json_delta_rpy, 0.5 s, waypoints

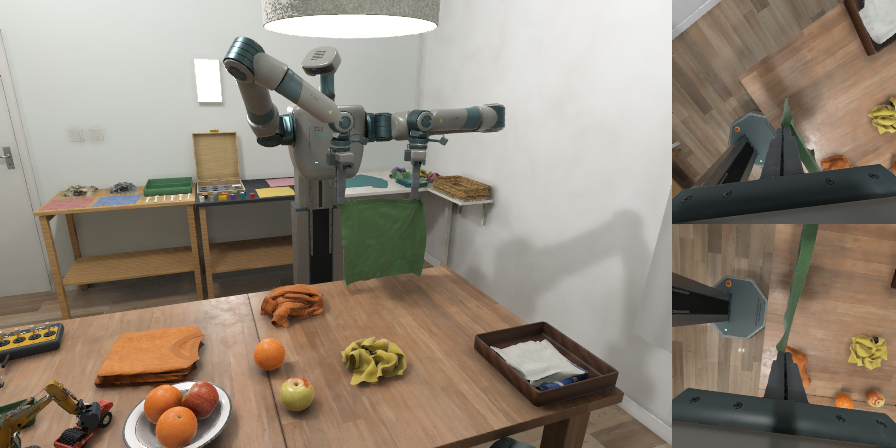R 438 -62 349, 0 0 -100, 100 1 0, 2. L 439 215 346, 0 -2 -100, 92 -40 1, 1. Base. Camera 1722 -469 712, -91 28 -32, 29 96 0

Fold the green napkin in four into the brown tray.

{"right": {"position": {"x": 0.7, "y": -1.1, "z": -1.0}, "rotation": {"roll": -0.2, "pitch": -0.1, "yaw": -0.1}, "grip": 0.00}, "left": {"position": {"x": 0.9, "y": 1.2, "z": 0.5}, "rotation": {"roll": 0.5, "pitch": 0.0, "yaw": -0.1}, "grip": 0.00}}
